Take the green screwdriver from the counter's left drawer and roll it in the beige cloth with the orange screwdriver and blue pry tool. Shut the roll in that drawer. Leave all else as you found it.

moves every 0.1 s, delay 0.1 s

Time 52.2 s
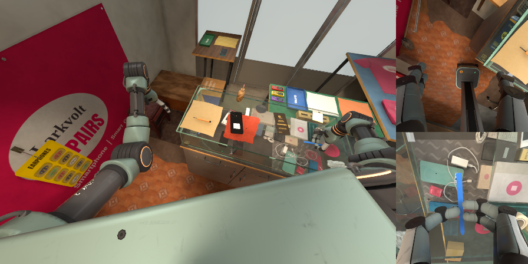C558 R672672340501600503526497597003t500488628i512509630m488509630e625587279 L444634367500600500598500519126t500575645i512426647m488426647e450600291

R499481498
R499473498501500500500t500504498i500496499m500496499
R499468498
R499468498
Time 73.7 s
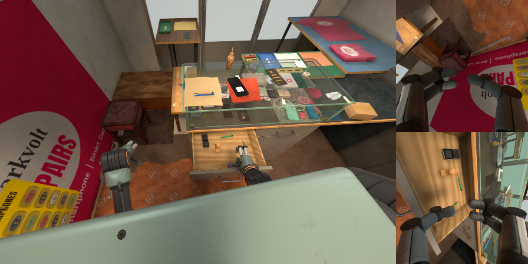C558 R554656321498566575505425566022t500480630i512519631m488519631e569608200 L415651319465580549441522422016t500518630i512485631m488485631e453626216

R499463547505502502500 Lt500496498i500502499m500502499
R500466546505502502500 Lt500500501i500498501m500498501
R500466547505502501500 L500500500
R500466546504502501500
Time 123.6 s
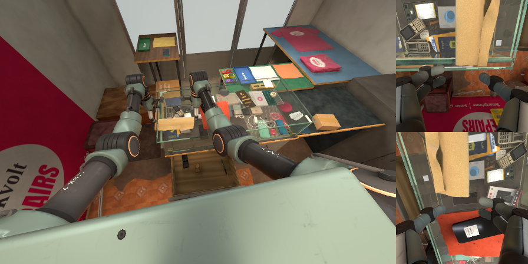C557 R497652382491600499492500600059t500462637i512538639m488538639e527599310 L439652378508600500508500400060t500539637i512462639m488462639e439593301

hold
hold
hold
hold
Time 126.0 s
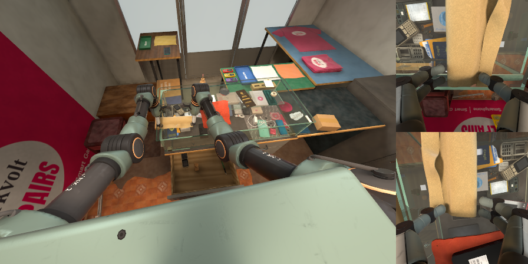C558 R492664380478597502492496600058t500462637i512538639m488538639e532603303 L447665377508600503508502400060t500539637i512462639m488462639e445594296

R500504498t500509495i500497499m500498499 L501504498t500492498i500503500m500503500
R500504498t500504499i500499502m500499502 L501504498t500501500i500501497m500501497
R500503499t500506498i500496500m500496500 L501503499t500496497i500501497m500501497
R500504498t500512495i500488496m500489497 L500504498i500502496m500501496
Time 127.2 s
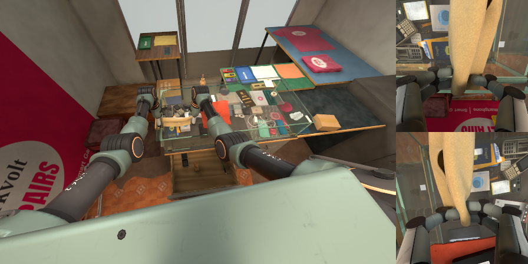C558 R492667380478597502492496600003t500491624i512511626m488511626e532604303 L447667377508600503508502400029t500524629i512478631m488477631e445593296

Rt500502501i500498501m500498501 Lt500498501i500505500m500505500
Rt500503500i500497500m500497500 Lt500497501i500505500m500505500
Rt500503500i500496500m500497500 Lt500497501i500505500m500505500
Rm500497499 Lt500496500i500505500m500505500
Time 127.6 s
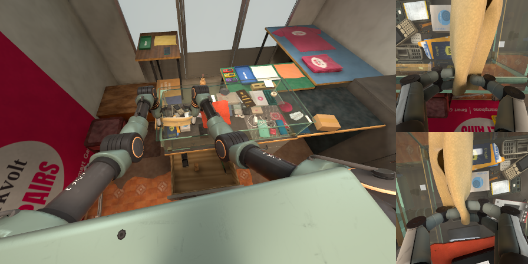C558 R492667380478597503492496600002t500491626i512511629m488510629e532603303 L447667377508600503508502400020t500521629i512484630m488484630e445593296

Rt500503499i500496499m500496499 Lt500496500i500505500m500505500
Li500505500m500505500
Rt500504499 Lt500496501i500505500m500505500
Ri500495498m500496499 Lt500496501i500505500m500505500
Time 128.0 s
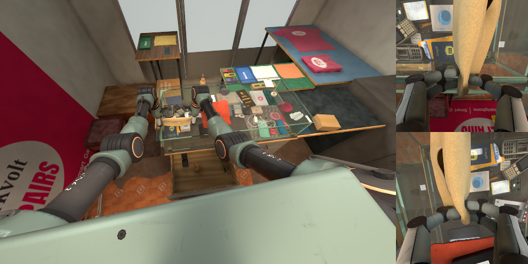C558 R492667380478597502492496600001t500491627i512510629m488509629e532603303 L447667377508600503508502400012t500517629i512489631m488488631e445593296

Rt500506498i500494498m500495498 Lt500496501i500505500m500505500
Rt500507496i500493497m500493497 Lt500496501i500506500m500505500
Rt500509495i500492496m500492496 Lt500501500i500506499m500506499
Rt500510494i500490495m500491495 Li500507499m500506499
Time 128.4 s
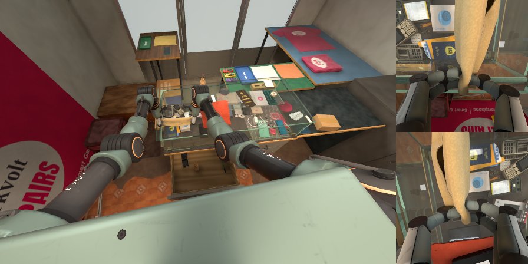C558 R492667380478597502492496600000t500492627i512509630m488508629e532603304 L447667377508600503508502400005t500514630i512493632m488492632e445593297

Rt500511493i500489494m500490495 Lm500507499
Rt500511493 Lt500497499i500502498m500502498
Lt500490496i500506495m500506496
Lt500485492i500510492m500509493
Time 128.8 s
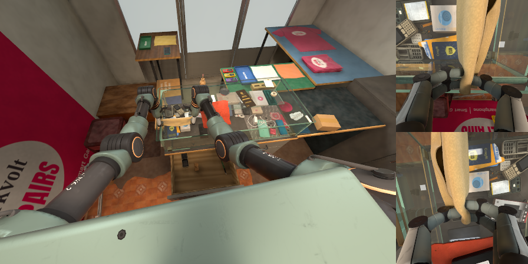C558 R492667380478597502492496600000t500493627i512509629m488508629e532603303 L447667377508600503508502400003t500516629i512496631m488496631e445593296

Lt500483491i500513492m500512492
R501498499 L499497498i500512492
R501494499500500499500 L499494498
R500489499499500498500i500489494 L500489498i500513492m500513492
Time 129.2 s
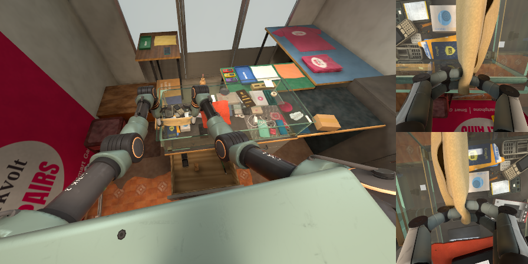C558 R492667380478597502492496600000t500493627i512509629m488508629e532603303 L447667376508600503508502400000t500513629i512497630m488495630e445594296

R500485499498500496500t500509495i500491495m500492496 L500484497499500500500
R501481497496499493500t500505498i500494497m500495498 L501479495499499499500
R502478495495498492500t500504499i500495498m500496499 L503477491499498497500
R504479489494495496500m500496498 L507480480499495494500
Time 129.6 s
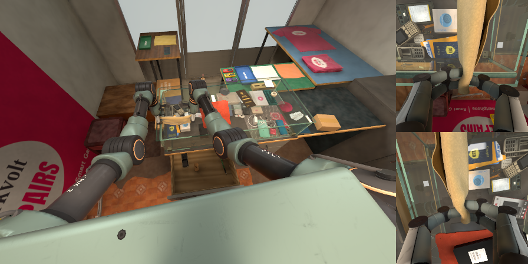C558 R492660379485599498491501600000t500493628i512509630m488508630e530601305 L447660375509600502509501400000t500513629i512497631m488495631e446595295

R506484483494493501500t500505498 L511484469499493490500
R510487476496491509500 L515487460500490488500
R512489472498489516500i500494497 L517488454500489486500
R514490468502487519500t500506497m500495497 L519490449500487483500
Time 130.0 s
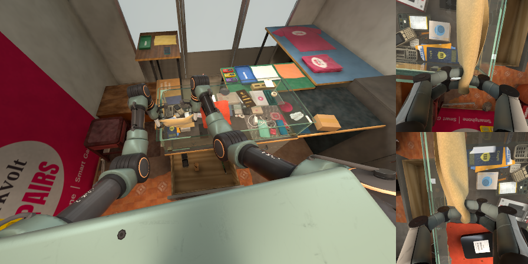C558 R494655373483598490483507598000t500493628i512509631m488508630e531602303 L451655365520598503519499402000t500513629i512497631m488495631e448607284

R514490468506487518500t500507496i500492496m500493497 L518490449500487479500
R512491470506488513500t500509495i500491495m500492496 L516491453500488482500
R508492475504490507500t500510494i500490494m500491495 L514492460499490489500
R505495484502493503500t500511492i500488493m500490494 L510495473498493494500
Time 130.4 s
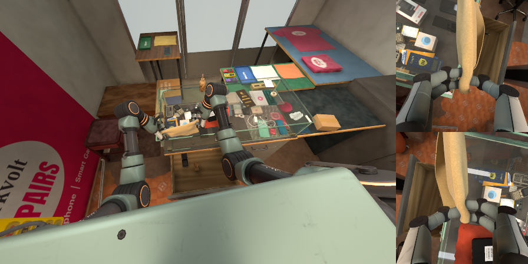C558 R499650360461592491463493593000t500493628i512509631m488507630e539616291 L460650343545589510537492407000t500513629i512497631m488495631e447621264

R503498493t500510494i500489494m500491495
Rt500507496i500492496m500494497
Rt500505498i500494497m500495498
Rt500505497 L500499499
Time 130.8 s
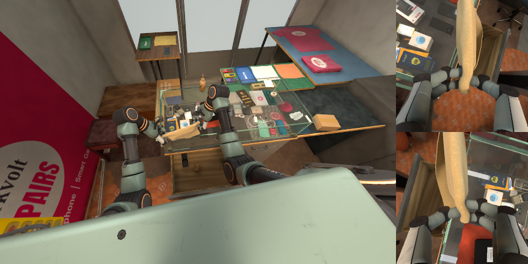C558 R500650357460591490459492591000t500493628i512509631m488507630e540618287 L462649338547587511541489409000t500513629i512497631m488495631e449623258

hold
Rt500506497
L500499498
hold
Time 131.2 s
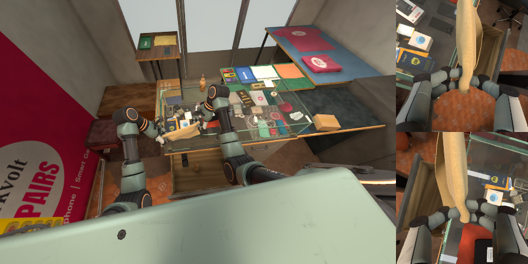C558 R500650357460591490459492591000t500493629i512509631m488507630e540618287 L462649338547587511540489409000t500513629i512497631m488495631e449623258

Ri500493496
hold
hold
hold
hold
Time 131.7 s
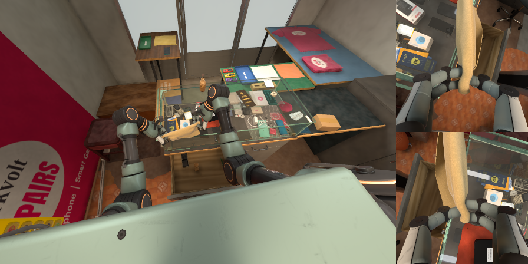C558 R500650357460591490459492591000t500493629i512509631m488507631e540618287 L462649338547587511540489409000t500513629i512497631m488495631e449623258

hold
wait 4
B498499500
B489497500
B475494500
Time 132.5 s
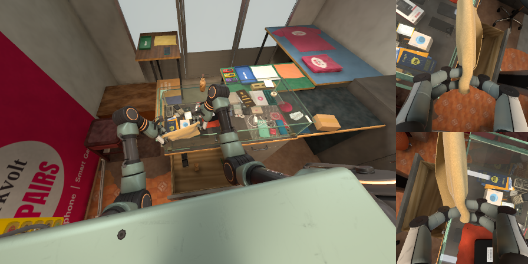C558 R500650357460591490459492591000t500493629i512509631m488507631e540618287 L462649338547587511540489409000t500513629i512497631m488495631e449623258

B460490500
B449487499
B445486499
B447486499
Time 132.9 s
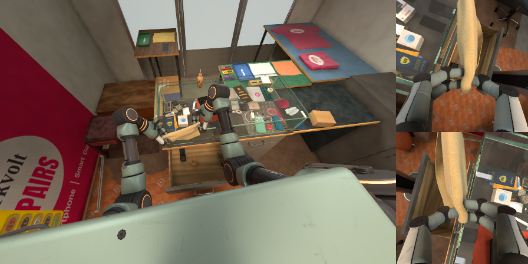C558 R501650355460591490459492591000t500493629i512509631m488507631e541618284 L462649336547587510540489409000t500513629i512497631m488495631e451623254

B452488500
L497502507500500500500 B463491500
B479495500
hold
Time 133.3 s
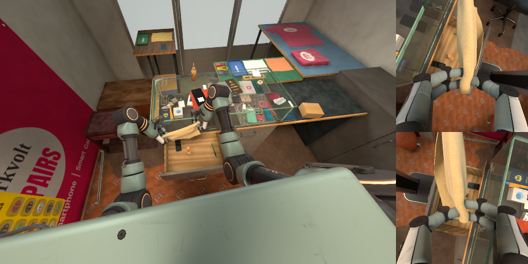C557 R500649358460591491459491591000t500493629i512509631m488507631e539618290 L461649340547588511540490409000t500513629i512497631m488495631e448623261

hold
hold
hold
hold
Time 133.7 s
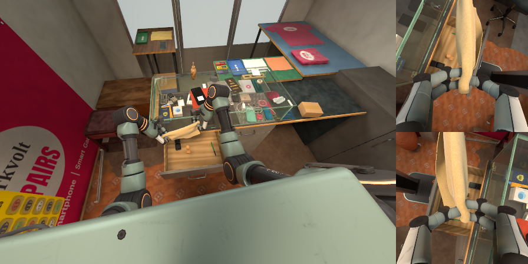C558 R500650357460591490459492591000t500493629i512509631m488507631e540617287 L462649339547588511540490409000t500513629i512497631m488495631e450623258

L502497494
hold
hold
hold
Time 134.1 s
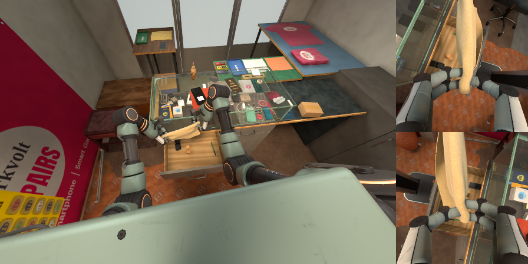C558 R500649357460591490459492591000t500493629i512509631m488507631e540618288 L462649338547588511540490409000t500513629i512497631m488495631e449623258

hold
L500499499
hold
hold
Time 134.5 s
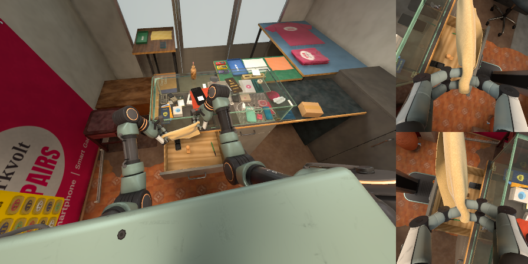C558 R500650357460591490459492591000t500493629i512509631m488507631e540618287 L462649338547588511540490409000t500513629i512497631m488495631e450623257

hold
R500501499 L500501499
R500506499e500506502 L500506500e499507502
R500513499e500514502 L500513499e499514502
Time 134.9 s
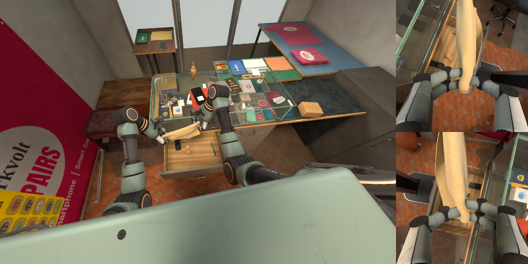C558 R500650357460591490459492591000t500493629i512509631m488507631e540618287 L462649338547588511540490409000t500513629i512497631m488495631e449623258

R500519499e500520502 L500519499e499520501
R500523499e501521501 L500524499e499522500
R501525499e501522501 L500525499e499522500
R501524499e501522501 L500524498e499522500
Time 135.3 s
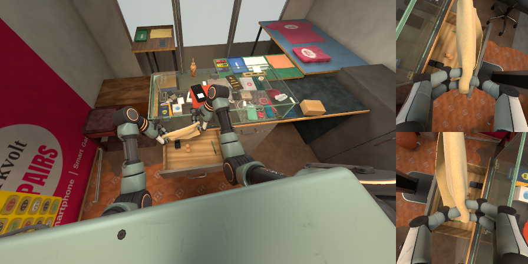C558 R500650357460591490459492591000t500493629i512509631m488507631e540618287 L462650338547588511540490409000t500513629i512497631m488495631e449623257

R501522499e500522501 L500522498e499522501
R500520499e500521501 L500520499e499522501
R500520499e500521501 L500520499e499521502
R500519499e500520501 L500520499e499520501
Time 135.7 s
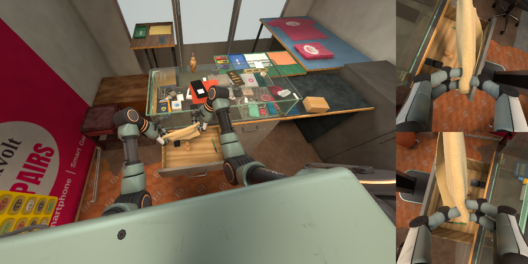C558 R500651357460591490459492591000t500493629i512509631m488507631e540618287 L462651338547588511540490409000t500513629i512497631m488495631e449623257

R501520499e500520501 L500520499e500520501
R501519499e500520501 L500519499e499520501
R500519499e500520502 L500518499e500520502
R500519499e500520501 L500519499e500520501
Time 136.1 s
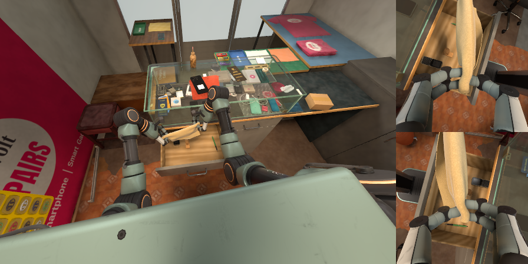C558 R500652357460591490459492591000t500493629i512509631m488507631e540618287 L462651338547588511540490409000t500513629i512497631m488495631e449623257

R500520499e500521501 L500520499e500521501
R501519499e500520502 L500519499e500521501
R501516499e500520502 L500516499e500521502
R500510499e499516503 L501510499e500517503
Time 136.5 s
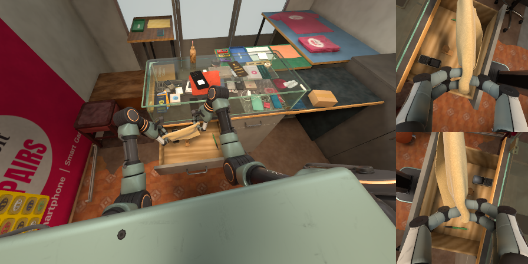C558 R500651357460591490459492591000t500493629i512509631m488507631e540618287 L462651338547588511540490409000t500513629i512497631m488495631e449623257

hold
L500500499
hold
L500500498
